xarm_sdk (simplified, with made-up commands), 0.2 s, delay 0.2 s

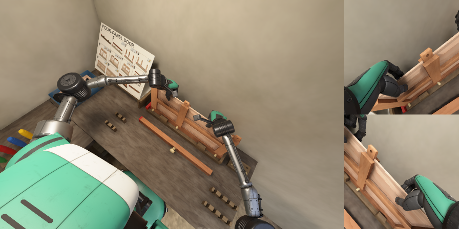R 573 -133 281, 3 3 -100, 96 27 4, 9, tips 19 37 124, 21 64 125, 1 59 123, -10 40 66, -21 39 60. L 580 116 282, -4 -5 -100, -99 12 3, 11, tips 16 -33 125, 21 -60 125, 4 -59 124, -10 -40 61, -21 -40 55. Base. Camera 139 -117 964, 45 21 -87, 59 -80 12
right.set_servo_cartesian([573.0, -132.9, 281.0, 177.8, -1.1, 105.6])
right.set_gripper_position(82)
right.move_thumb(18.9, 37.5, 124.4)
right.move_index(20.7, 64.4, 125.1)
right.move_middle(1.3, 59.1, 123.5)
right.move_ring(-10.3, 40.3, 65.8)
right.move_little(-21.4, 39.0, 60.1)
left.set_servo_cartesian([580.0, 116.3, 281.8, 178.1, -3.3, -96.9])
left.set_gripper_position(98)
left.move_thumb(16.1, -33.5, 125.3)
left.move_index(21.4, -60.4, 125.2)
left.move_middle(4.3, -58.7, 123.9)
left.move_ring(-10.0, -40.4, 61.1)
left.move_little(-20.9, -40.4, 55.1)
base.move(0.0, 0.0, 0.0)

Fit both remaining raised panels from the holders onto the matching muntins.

right.set_servo_cartesian([571.9, -134.1, 300.0, 177.9, -1.2, 105.5])
right.set_gripper_position(187)
right.move_thumb(18.0, 29.1, 124.5)
right.move_index(20.7, 71.6, 125.1)
right.move_middle(1.4, 66.2, 123.5)
right.move_ring(-10.4, 40.3, 66.0)
right.move_little(-21.3, 39.4, 59.4)
left.set_servo_cartesian([579.7, 117.3, 302.5, 178.1, -3.3, -96.9])
left.set_gripper_position(203)
left.move_thumb(16.1, -25.4, 124.4)
left.move_index(21.4, -67.3, 125.4)
left.move_middle(4.4, -65.6, 123.9)
left.move_ring(-10.2, -40.5, 61.4)
left.move_little(-20.9, -40.4, 56.1)
base.move(0.1, 0.1, 0.0)
